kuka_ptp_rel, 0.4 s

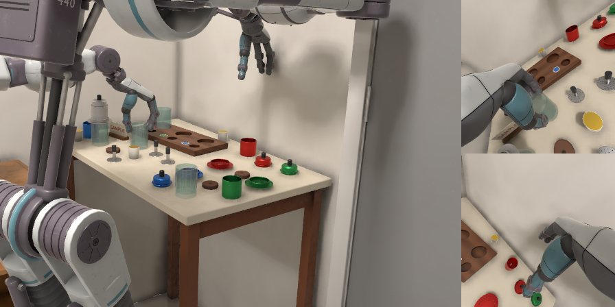R joints 99 25 -93 95 50 -74 77, 773 38 282, 0 0 -100, 100 0 0, 119, tips 21 -14 152, 30 130 154, 6 130 155. L joints 28 52 -21 100 53 -57 1, 659 387 74, -1 0 -100, -94 35 0, 51, tips 22 -19 153, 34 -91 154, 9 -90 154. Torso joints 542. Base. Camera -803 -813 581, 82 48 -30, 51 -86 4

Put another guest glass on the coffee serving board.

L: PTP_REL {A1 0.69, A2 0.26, A3 0.13, A4 0.60, A5 0.26, A6 -1.02, A7 0.44}
L: GRIP(35.5)
L: SET_thumb({thumb_x 0.7, thumb_y -2.6, thumb_z -0.3})
L: SET_index({index_x -0.4, index_y 3.0, index_z -0.4})
L: SET_middle({middle_x 0.0, middle_y 2.9, middle_z -0.2})
